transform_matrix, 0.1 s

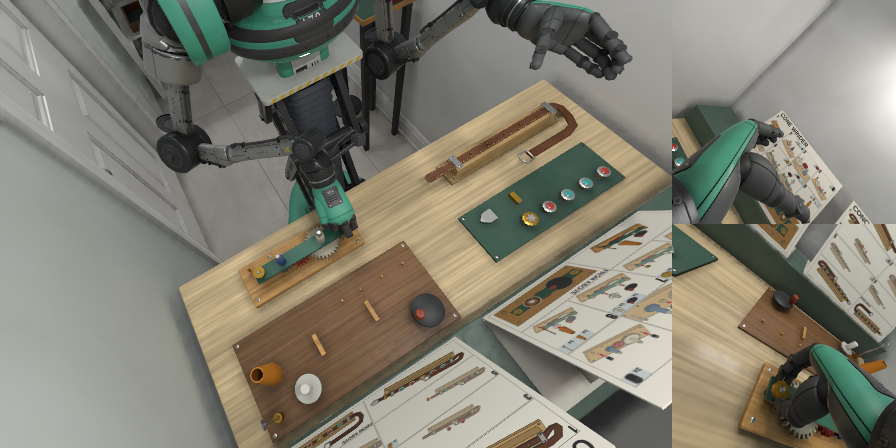R 376 -119 55, -2 -1 -100, 99 -10 -2, 18, tips 9 29 123, 24 61 125, 7 63 125, -10 43 56, -22 42 51. L 486 259 392, 80 -60 -5, -60 -80 -2, 96, tips 15 12 123, 21 -106 124, 4 -106 125, -13 -107 122, -28 -104 102. Base. Camera 684 -247 770, -40 14 -91, 51 86 -9
right matrix: 0.099 0.995 -0.016 0.376 0.995 -0.099 -0.008 -0.119 -0.010 -0.016 -1.000 0.055; gripper: 0.018; thumb: 0.009 0.029 0.123; index: 0.024 0.061 0.125; middle: 0.007 0.063 0.125; ring: -0.010 0.043 0.056; little: -0.022 0.042 0.051
left matrix: 0.022 -0.598 0.801 0.486 -0.048 -0.801 -0.596 0.259 0.999 -0.025 -0.046 0.392; gripper: 0.096; thumb: 0.015 0.012 0.123; index: 0.021 -0.106 0.124; middle: 0.004 -0.106 0.125; ring: -0.013 -0.107 0.122; little: -0.028 -0.104 0.102
base: 0.000 0.000 0.000

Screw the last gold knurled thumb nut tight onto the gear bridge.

right matrix: 0.151 0.988 -0.020 0.376 0.988 -0.151 -0.015 -0.119 -0.018 -0.018 -1.000 0.056; gripper: 0.002; thumb: 0.025 0.058 0.112; index: 0.022 0.049 0.121; middle: 0.006 0.049 0.119; ring: -0.011 0.043 0.055; little: -0.021 0.041 0.052
left matrix: 0.022 -0.598 0.801 0.486 -0.047 -0.801 -0.596 0.260 0.999 -0.025 -0.046 0.391
